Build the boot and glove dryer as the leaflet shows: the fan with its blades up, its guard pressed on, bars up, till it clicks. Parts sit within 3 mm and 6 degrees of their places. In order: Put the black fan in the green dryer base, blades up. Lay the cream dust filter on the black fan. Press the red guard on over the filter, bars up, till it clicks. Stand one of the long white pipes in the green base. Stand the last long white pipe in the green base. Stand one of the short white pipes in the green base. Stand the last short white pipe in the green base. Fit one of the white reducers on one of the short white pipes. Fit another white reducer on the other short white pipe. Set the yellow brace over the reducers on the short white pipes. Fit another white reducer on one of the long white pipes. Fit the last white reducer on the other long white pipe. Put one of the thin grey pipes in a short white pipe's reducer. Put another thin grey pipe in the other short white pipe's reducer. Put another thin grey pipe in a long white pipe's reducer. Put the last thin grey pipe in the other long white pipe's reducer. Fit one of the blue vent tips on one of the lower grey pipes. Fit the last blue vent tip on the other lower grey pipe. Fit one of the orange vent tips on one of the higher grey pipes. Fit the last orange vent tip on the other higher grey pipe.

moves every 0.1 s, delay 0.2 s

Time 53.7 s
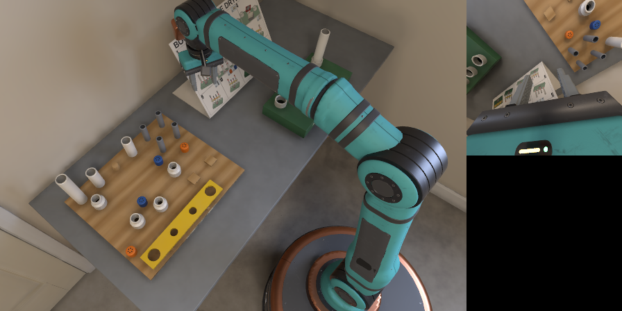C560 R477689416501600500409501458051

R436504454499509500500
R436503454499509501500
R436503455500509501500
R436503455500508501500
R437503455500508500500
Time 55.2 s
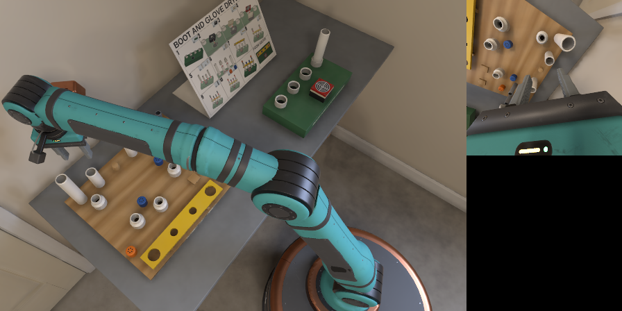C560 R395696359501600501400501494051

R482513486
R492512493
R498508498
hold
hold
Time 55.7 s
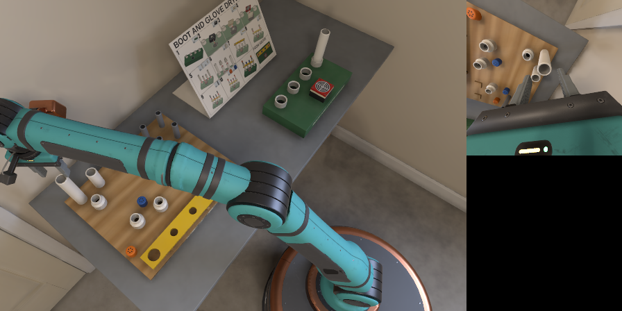C560 R382701350500600500400500499051

hold
R501500499
R502504499500501500500
R502511499
R502521499
R502529499
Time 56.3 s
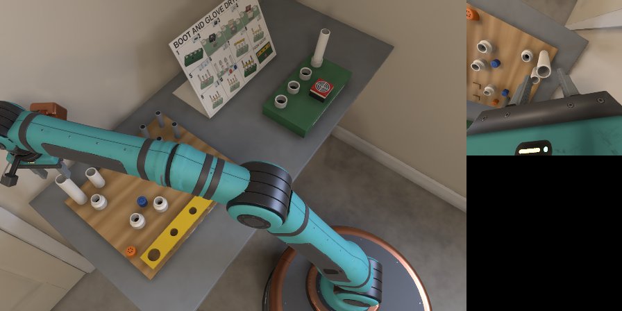C560 R382703350500600500400500499051

R502531499
R502527500
R501519500
R501512500
hold
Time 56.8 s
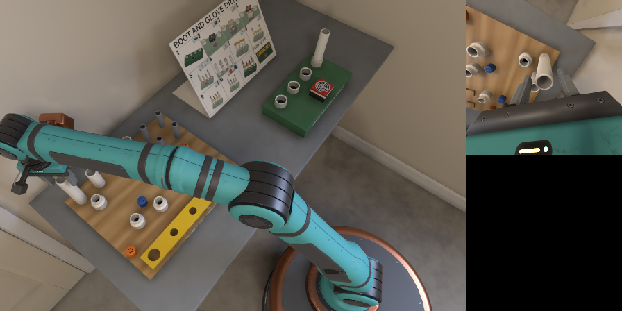C560 R383714350500600500400500500051

hold
hold
R501498500500500500474
hold
hold
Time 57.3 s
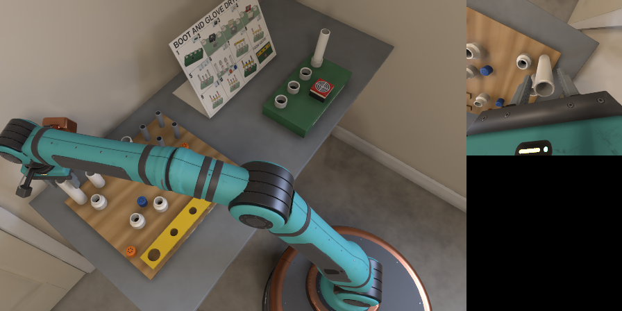C560 R383718350500600500400500500051

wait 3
R502497500500500500490
R502494500
R502488500
R502476500
R503463501
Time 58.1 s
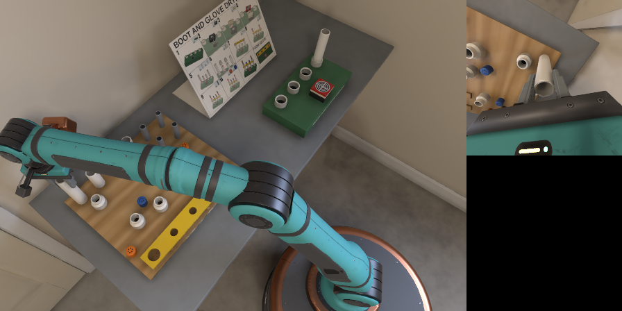C560 R383717350500600500400500500032

R509450504500499501500
R517442509500497501500
R530442515500495501500
R541447522500494500500
R551458527500492500500
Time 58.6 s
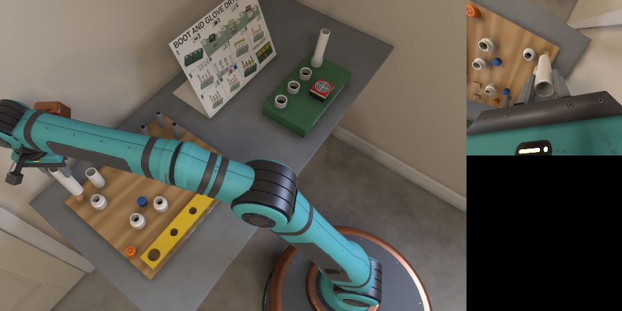C560 R386700352500600500400500498032

R556468530500491500500
R560478532501490500500
R562485533501490500500
R563491534501490499500
R564495534500490500500
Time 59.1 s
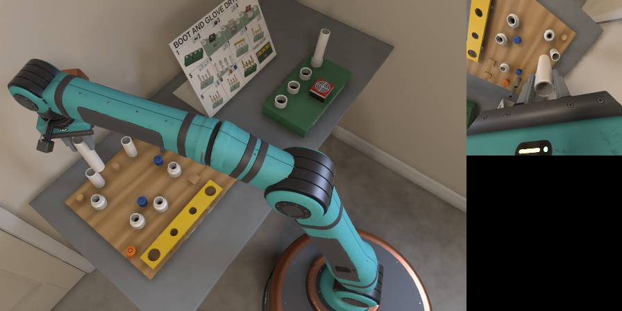C560 R407686363499600500401499486032

R564498534500490500500
R564500535500490500500
R564500534500490500500
R563501534501490500500
R563500534501490500500
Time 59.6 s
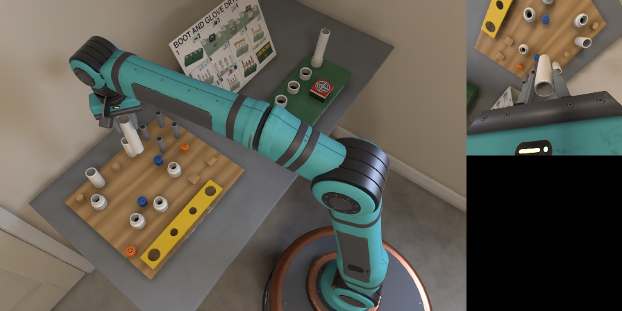C560 R434685378499600500404499471032

R563500534501490500500
R563501535500490499500
R564501534500490499500
R564501534500490500500
R564501534501490500500
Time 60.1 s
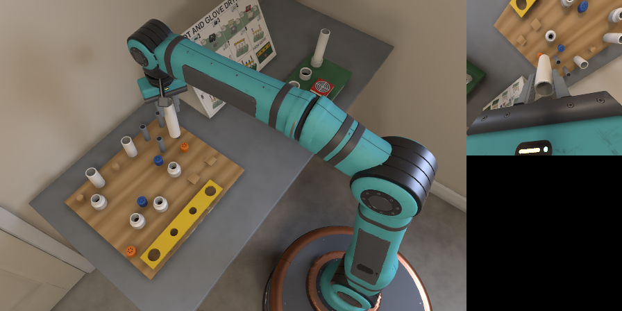C560 R460686392500600500410499457032

R564501534501490500500
R563501534501490499500
R563500534500490500500
R563501534500490500500
R563501534500490500500
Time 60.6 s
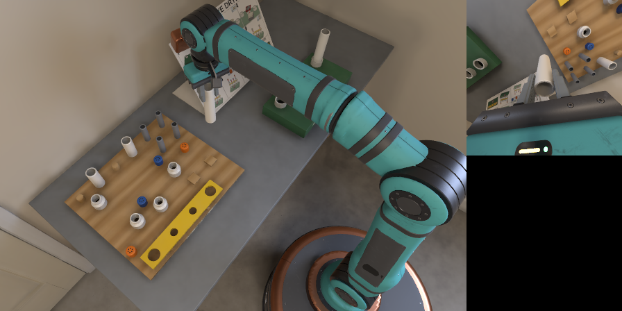C560 R486687407500600500417500444032

R563502534501490499500
R563502534501490499500
R563503534500490499500
R563504533500490500500
R561505533500490500500
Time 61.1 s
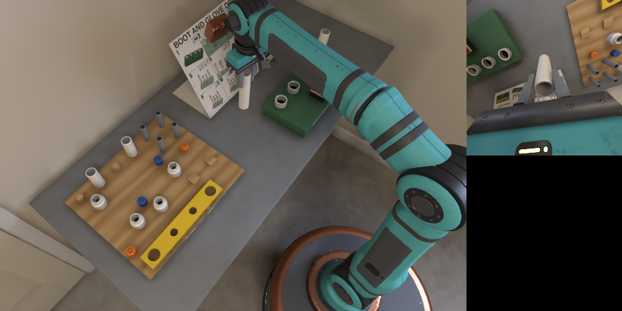C560 R513688421499600500426500433032

R557507531501491500500
R552508528501492499500
R542511523501493499500
R532513517500495499500
R520513510
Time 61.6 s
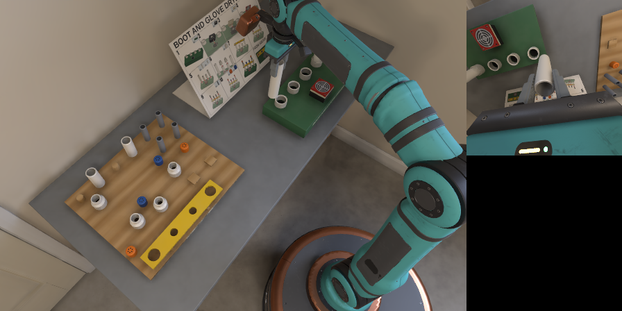C560 R537691435499600500436499423032

R510512505500498500500
R503507501
hold
hold
hold
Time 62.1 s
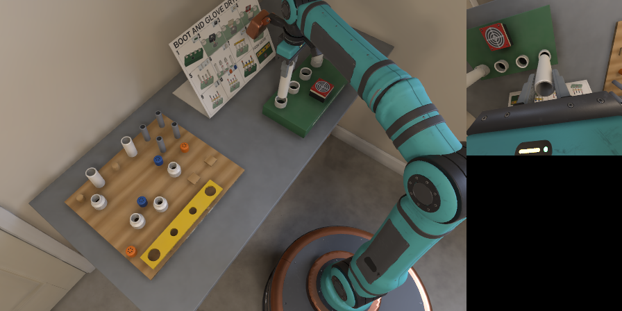C560 R544697439499600500439499420032

R500500498
R500505498
R500510498
R500516499
R500518499
R500520499
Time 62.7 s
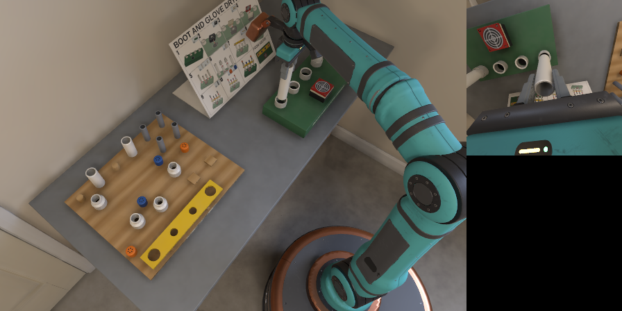C560 R544699438499600500439499420032

R500519498
R500517499
R500512499
R500506499
hold
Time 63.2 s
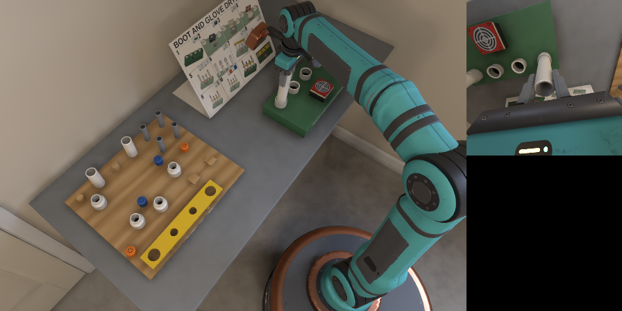C560 R544707438499600500439499420032

hold
R500501499500500500519
hold
hold
hold
R501497499
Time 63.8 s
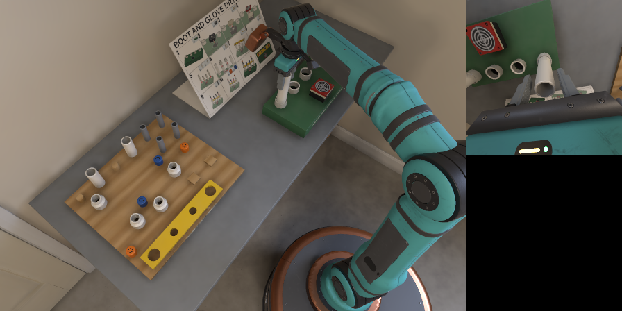C560 R544709438500600500439499420051

R501492499
R500483499
R499468499
R495456497500502500500
R484450493500504500500
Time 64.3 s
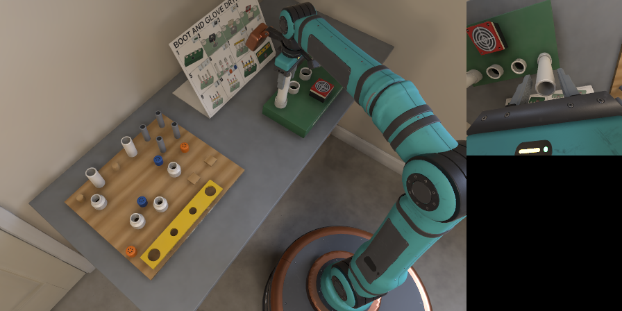C560 R544707438499600500439499420051

R469452488500507500500
R452462482500509500500
R441474478500512500500
R434486475500513500500
R432494474500514500500
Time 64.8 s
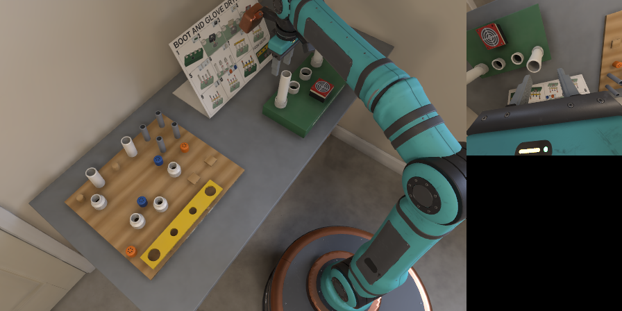C560 R536689436500600500434500425051

R432501474500514500500
R432506474500514500500
R432508474500514501500
R432510474500514501500
R433511475500514501500
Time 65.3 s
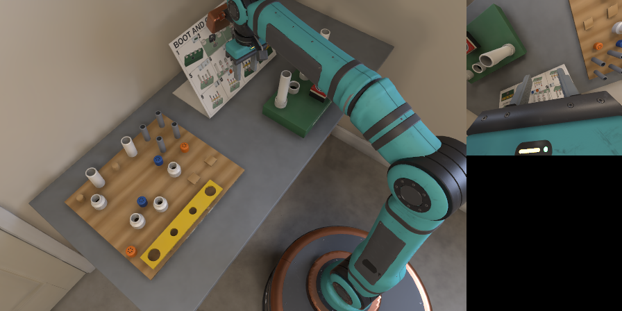C560 R507686425500600500420500439051

R433511475500513500500
R433511475500513500500
R433512474500513501500
R433512474500514501500
R434512474500514501500
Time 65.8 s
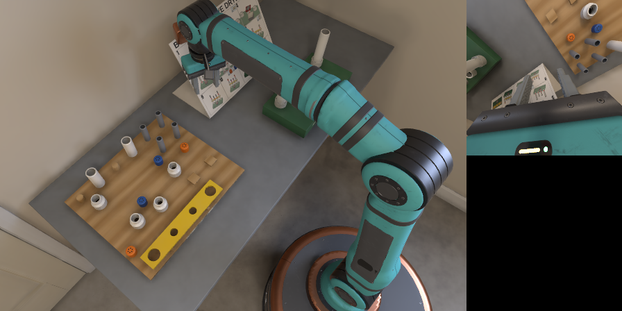C560 R479691415501600500410501457051

R433513475500514500500
R434515476499514501500
R435517476499513501500
R436519476500513501500
R438523476500513500500
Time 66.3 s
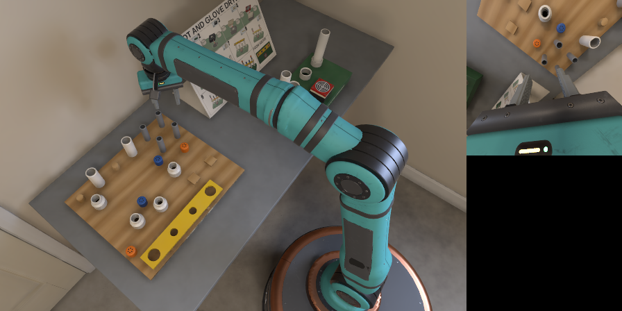C560 R450697404501600501403501476051

R441527478500512500500
R449531481500510501500
R460534485500508501500
R474533489500506501500
R486529494
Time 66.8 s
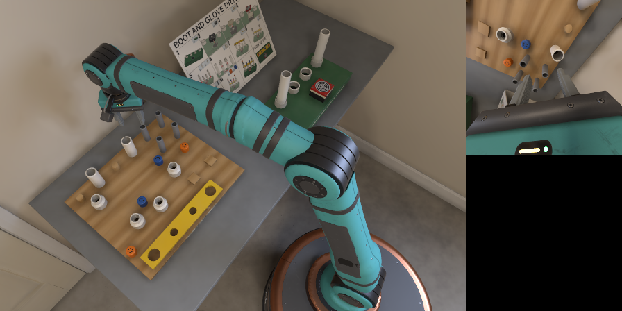C560 R423707395501600500400501494051

R494522497
R499513499
R501506500
hold
hold
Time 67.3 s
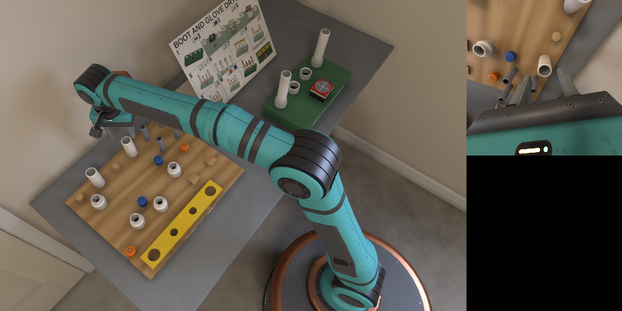C560 R416719392500600500400500499051

R501499500
hold
R501500500
R501504500
R502511500
R502522501
R502529501
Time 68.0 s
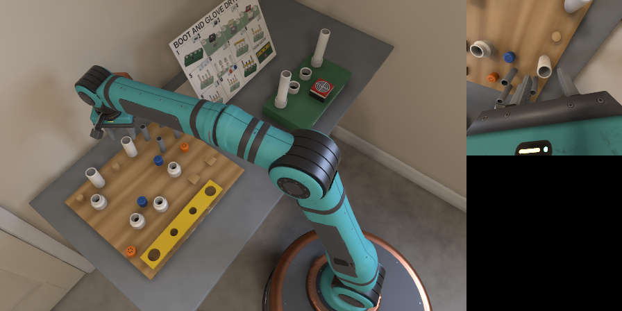C560 R416721392500600500400500499051

R501531501
R501527500
R501519499
R501511499
R501504499
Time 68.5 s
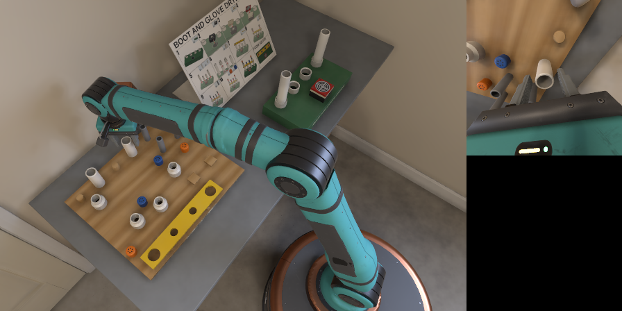C560 R416732393500600500400500499051

hold
hold
hold
R501498500499500500474
hold
hold
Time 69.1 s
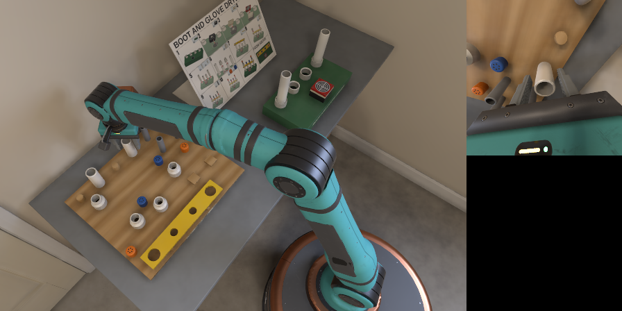C560 R416735393500600500400500499051

R501499500
hold
R501498500
R501496500500500500490
R501492500
R501483500
R501469500
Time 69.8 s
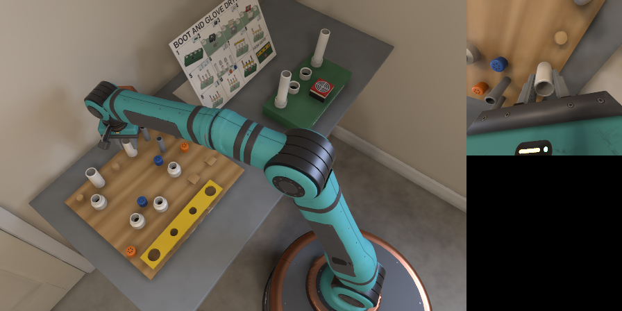C560 R416735393500600499400500499032

R503454500
R507441502
R514435506500498500500
R524436512500496500500
R536442518500494500500
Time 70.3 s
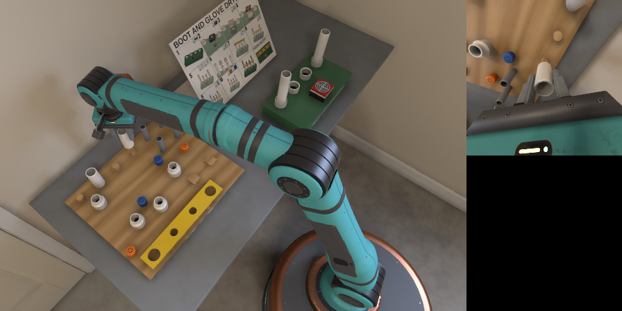C560 R417719393500600500400500499032

R547451523500492500500
R555461528500491500500
R559472530500490500500
R562480532500490500500
R564486532501490500500
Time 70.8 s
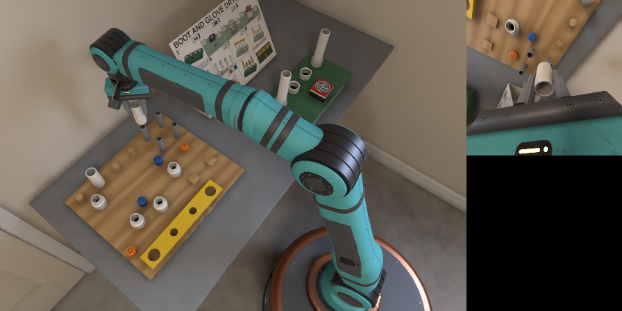C560 R433698402500600500401500489032

R565490533501489500500
R566494533501489500500
R566496533500489500500
R565498533500489500500
R565498533500489499500
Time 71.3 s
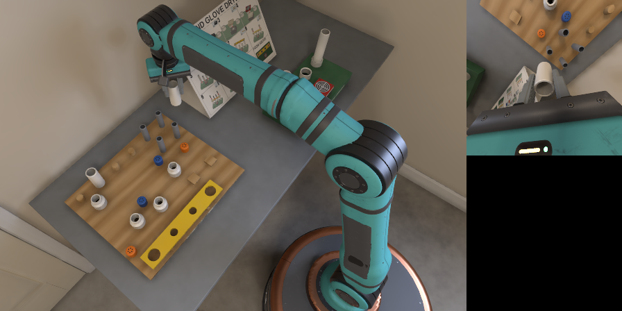C560 R460694415500600500404500474032

R565498533500489499500
R565498533501489499500
R565498533501489500500
R565498532501489500500
R565498533500489500500
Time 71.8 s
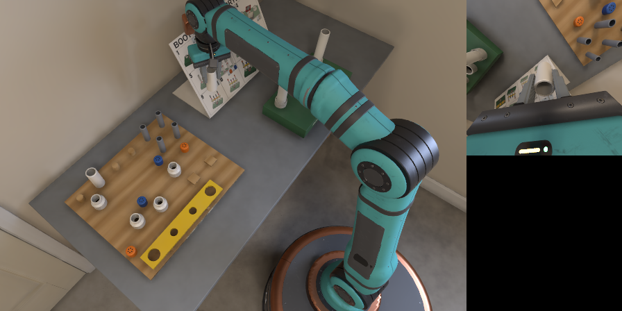C560 R487693430500600499409500458032

R565499533500489499500
R565498533500489499500
R565498532501489499500
R565498532501489500500
R565499532500489500500
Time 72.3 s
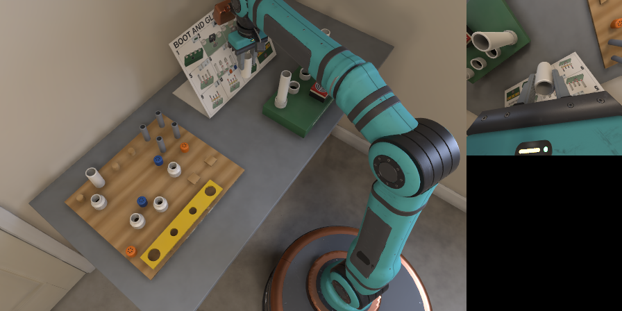C560 R515693444500600499417500444032

R564501533500489500500
R564503533500490499500
R564505532501490499500
R563508531501490499500
R562514530500489500500
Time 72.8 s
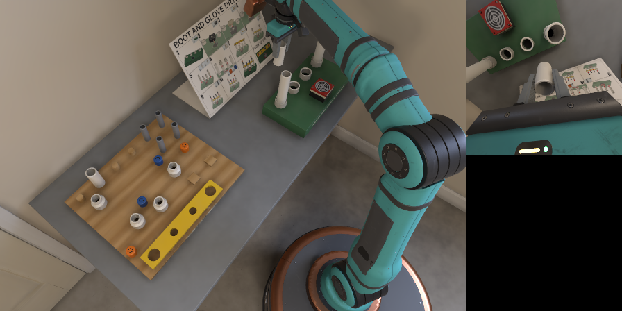C560 R542694458500600499427499431032

R557521529500490500500
R547530524500492499500
R534534517501494499500
R519535508
R509531503
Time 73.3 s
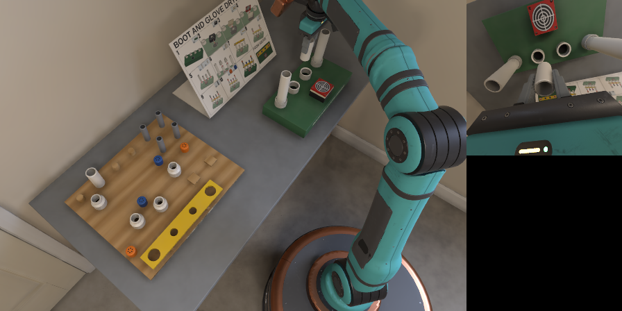C560 R566702470500600499438499422032

R503523500
R500514499500500500500
R499506499
hold
hold
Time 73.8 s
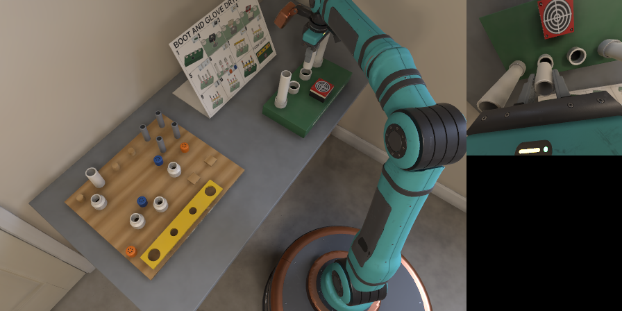C560 R570714472500600500439500421032

hold
R500500498
R499504497
R499509497
R499514497
R499518498
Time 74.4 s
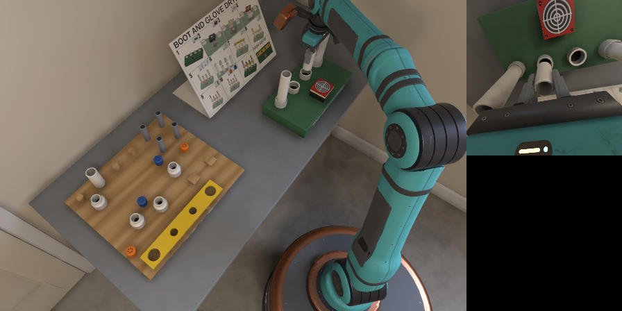C560 R570715472500600500439500421032

R500520499
R500519499
R499516499
R499511499
R499506499
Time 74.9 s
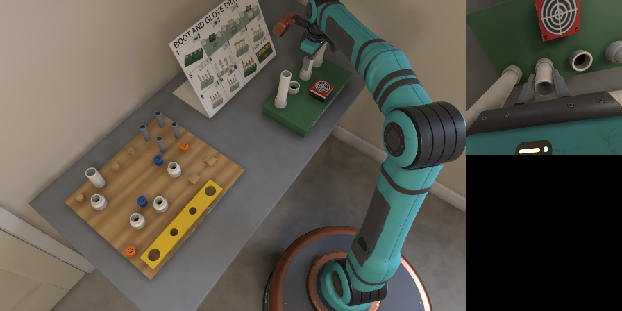C560 R569723472500600500439500421032

hold
hold
R500500499500500500519
hold
hold
hold
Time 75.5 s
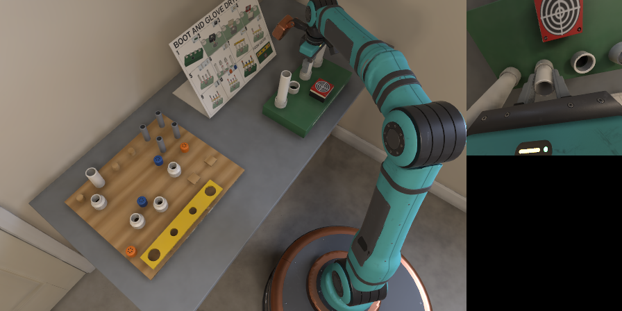C560 R569725471500600500439500421036

R500496499
R500492499
R500483499
R499469498
R497456496
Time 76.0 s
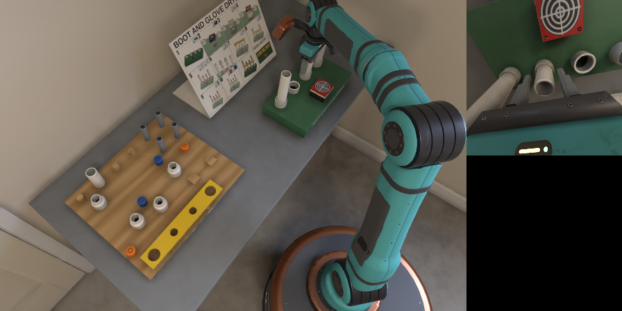C560 R569726472500600500439500421051

R492444492500501500500
R485439485500503500500
R474443475500505500500
R464452465500506500500
R455465457500507500500
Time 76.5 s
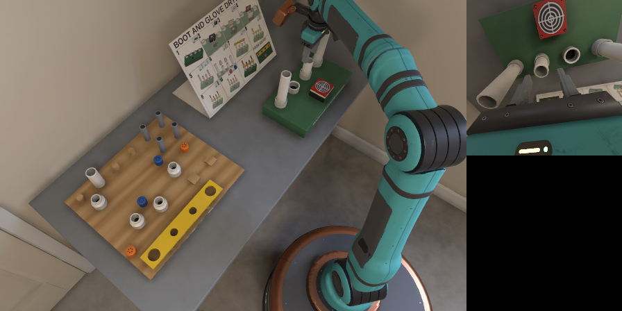C560 R567708470500600500438500421051

R451476454500508500500
R448486453500509500500
R446493453500509500500
R445498453500509501500
R445502453500509501500
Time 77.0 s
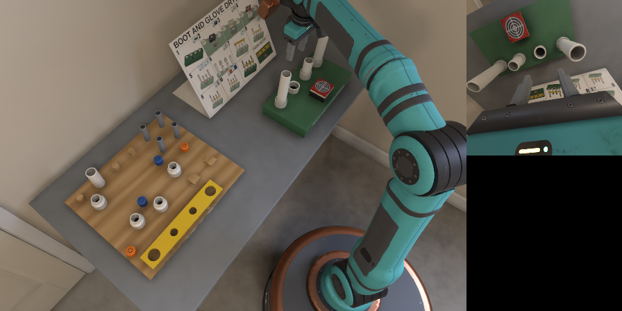C560 R549693453501600500430501428051

R445505454500509501500
R444507455500509500500
R443508456500509501500
R442507457500509501500
R442508458499509501500
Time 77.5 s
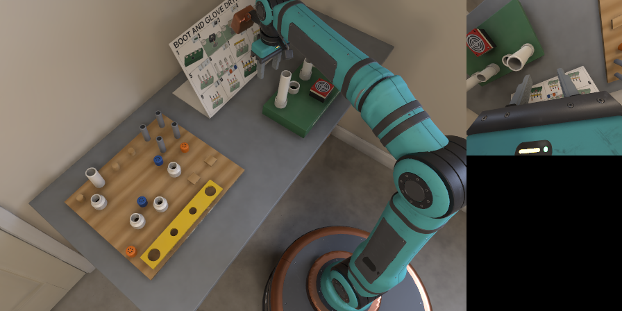C560 R526694434501600500421501438051

R442507459499509500500
R441508460499509500500
R441507460500509501500
R440507461500509501500
R440507461500509501500
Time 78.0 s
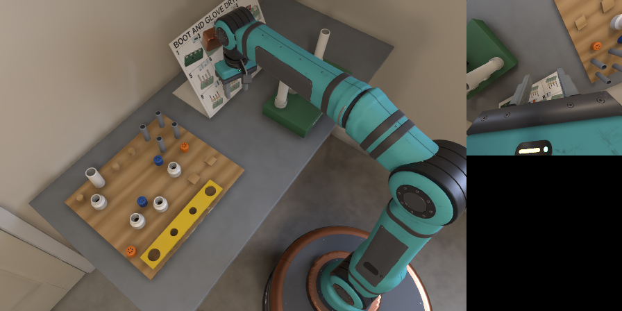C560 R501698417501600500414501449051

R439507463500509501500
R439508463500509501500
R439508464500509501500
R439508465500509501500
R438508466499509500500
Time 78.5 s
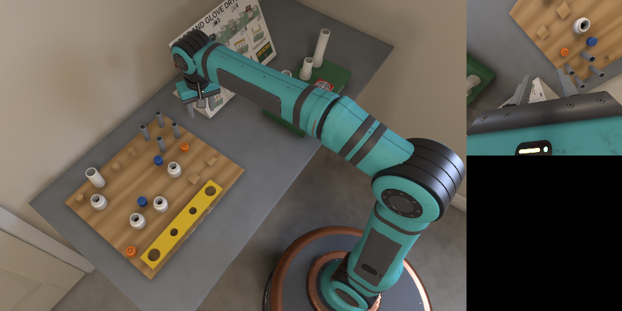C560 R475702401501600500408501461051

R438507467499509500500
R437507468499509500500
R437507469500509501500
R437508469500509501500
R437508470500509501500
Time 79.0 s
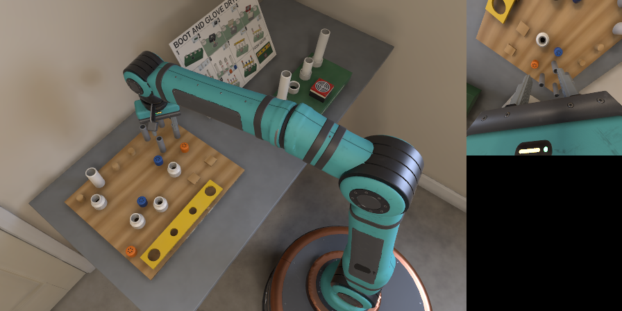C560 R448705387501600500403501474051

R437509471500509501500
R436509472500509501500
R437511473500509501500
R438512475499509501500
R444513477499508501500
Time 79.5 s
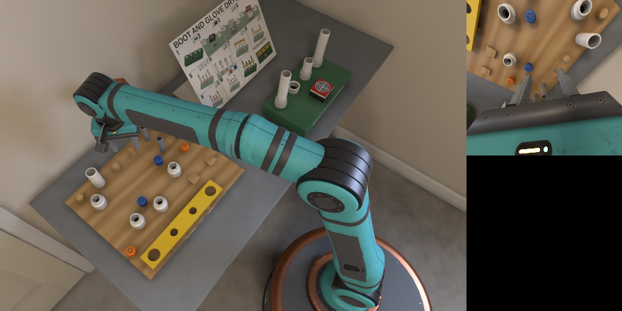C560 R421709374501600501401501487051

R452513481499506500500
R463515485500505500500
R473515490
R485514494500502501500
R494509497
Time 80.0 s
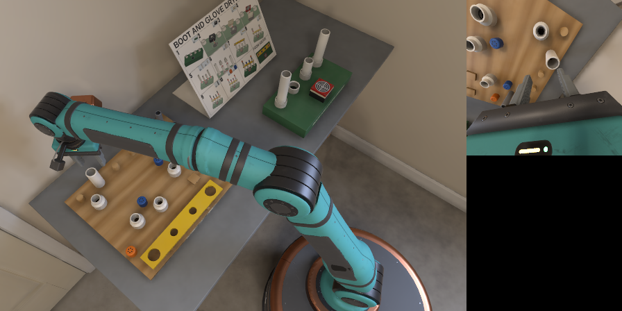C560 R398715365501600500400501498051

R500505499
hold
hold
hold
R502500500
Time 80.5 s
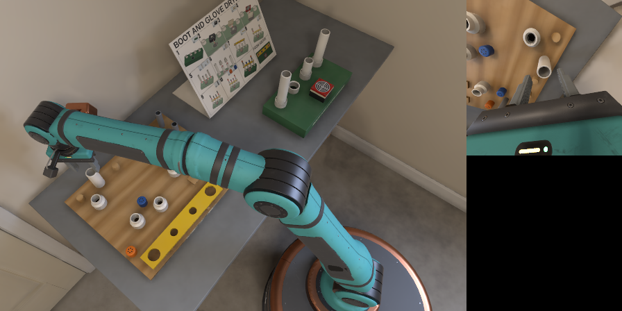C560 R393720364500600500400500500051

R502504501
R502511501
R502522501
R502530501
R502532500
R502527500
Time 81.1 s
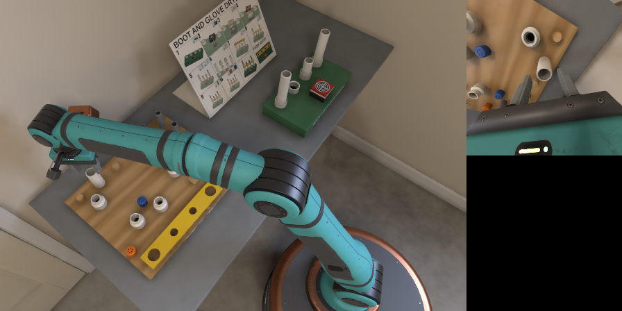C560 R394725364500600500400500500051

R502519500
R502511500
hold
hold
hold
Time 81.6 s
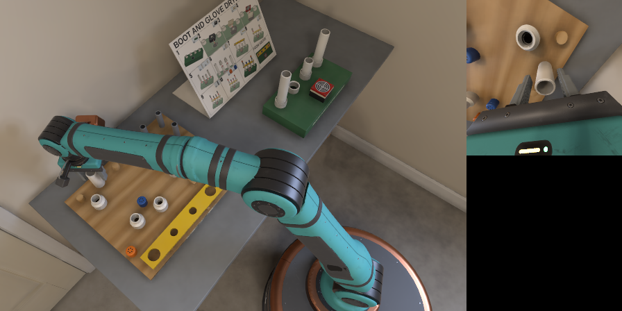C560 R394735364500600500400500500051

R501498500500500500474
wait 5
R501498499500500500490
R501494499
R501489500
R503478501
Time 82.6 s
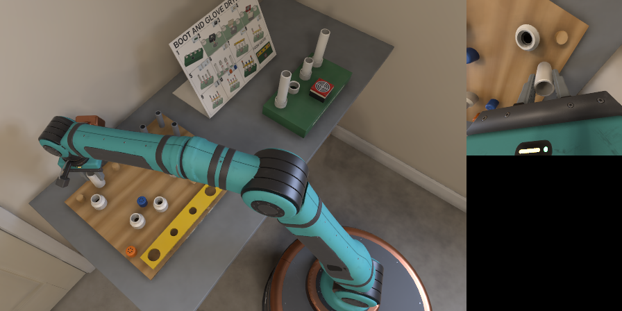C560 R394735364500600500400500500032

R507466503
R518458509500498500500
R531454517500495500500
R544458524500493500500
R552463528500492500500
